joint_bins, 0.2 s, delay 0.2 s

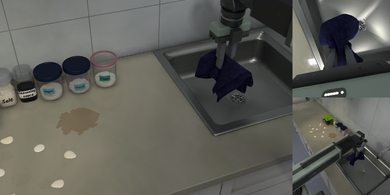R joints -8 114 0 -90 8, 677 91 941, 0 0 -100, 1 -100 0, 23. Torso joints 697. Camera -135 672 1614, 71 -28 -65, -36 -93 0

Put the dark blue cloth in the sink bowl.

137 128 128 128 119 32 128
